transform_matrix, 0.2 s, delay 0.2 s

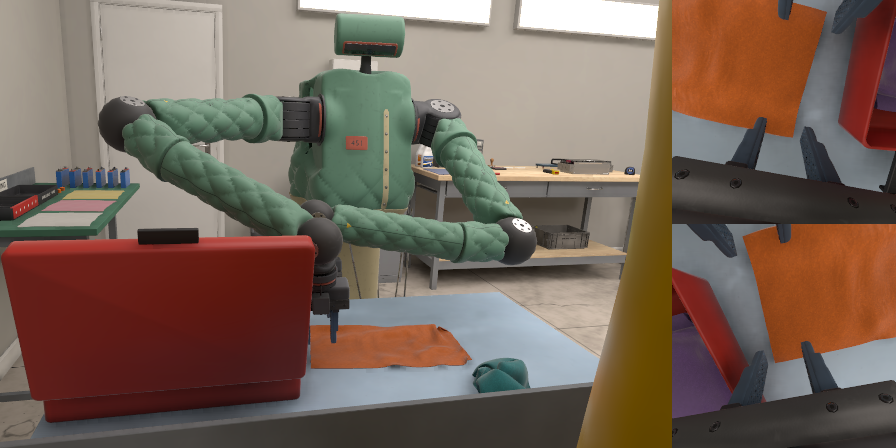R 713 -256 57, -14 7 -99, 14 99 5, 41. L 594 -239 58, 15 3 -99, -14 -99 -5, 41. Base. Camera 1623 -450 504, -95 23 -22, 22 97 4
right matrix: -0.981 0.136 -0.136 0.713 0.127 0.989 0.072 -0.256 0.144 0.053 -0.988 0.057; gripper: 0.041
left matrix: 0.980 -0.136 0.146 0.594 -0.142 -0.989 0.033 -0.239 0.140 -0.053 -0.989 0.058; gripper: 0.041
base: 0.000 0.000 0.000

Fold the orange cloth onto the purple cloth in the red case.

right matrix: -0.978 0.151 -0.145 0.709 0.142 0.987 0.077 -0.258 0.155 0.055 -0.986 0.024
left matrix: 0.976 -0.153 0.157 0.597 -0.158 -0.987 0.022 -0.240 0.152 -0.047 -0.987 0.024
